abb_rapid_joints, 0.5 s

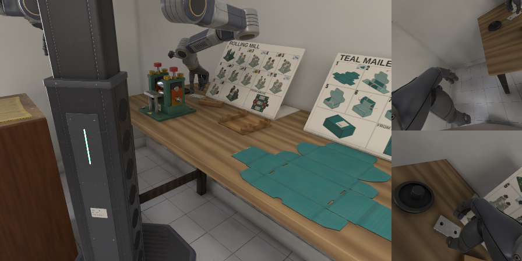R joints 36 76 -111 86 37 -70 99, 559 -199 45, 0 0 -100, 87 -49 0, 50, tips 15 15 124, 23 79 125, 6 79 125, -10 40 66, -21 39 60. L joints 107 93 -85 115 103 -57 -14, 372 376 242, 0 0 -100, -94 34 0, 84, tips 15 3 124, 24 -96 126, 7 -96 125, -10 -40 66, -22 -40 59. Torso joints 582. Base. Camera -750 -331 411, 91 10 -41, 11 -99 0
T_ROB_R: MoveAbsJ [36.3,76.0,-110.8,86.0,36.8,-69.8,98.9], vmax, fine, tool0;
T_ROB_R: g_MoveTo 49.8;
T_ROB_R: Set_thumb [14.9,14.6,124.4];
T_ROB_R: Set_index [23.4,79.2,125.4];
T_ROB_R: Set_middle [6.4,79.5,125.3];
T_ROB_R: Set_ring [-9.6,40.1,65.6];
T_ROB_R: Set_little [-21.5,39.3,60.0];
T_ROB_L: MoveAbsJ [106.5,93.3,-85.4,114.7,103.2,-56.8,-14.0], vmax, fine, tool0;
T_ROB_L: g_MoveTo 83.8;
T_ROB_L: Set_thumb [15.3,2.6,124.4];
T_ROB_L: Set_index [23.8,-96.2,125.6];
T_ROB_L: Set_middle [6.5,-96.3,125.1];
T_ROB_L: Set_ring [-10.2,-40.1,66.1];
T_ROB_L: Set_little [-21.6,-39.5,59.1];
Set_torso [581.9];
Set_base [0.0,0.0,0.0];

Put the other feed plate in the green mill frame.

T_ROB_R: MoveAbsJ [35.5,72.4,-112.4,83.0,33.3,-68.1,100.4], vmax, fine, tool0;
T_ROB_R: g_MoveTo 50.2;
T_ROB_R: Set_thumb [15.0,13.6,124.6];
T_ROB_R: Set_index [23.4,79.8,125.6];
T_ROB_R: Set_middle [6.3,79.4,125.4];
T_ROB_R: Set_ring [-9.7,40.2,66.3];
T_ROB_R: Set_little [-21.3,39.3,60.1];
T_ROB_L: g_MoveTo 83.3;
T_ROB_L: Set_thumb [15.4,3.2,124.4];
T_ROB_L: Set_index [23.7,-95.9,125.6];
T_ROB_L: Set_middle [6.5,-96.5,125.1];
T_ROB_L: Set_ring [-10.2,-40.1,65.9];
T_ROB_L: Set_little [-21.0,-39.7,58.6];
Set_base [0.1,-0.1,0.0];
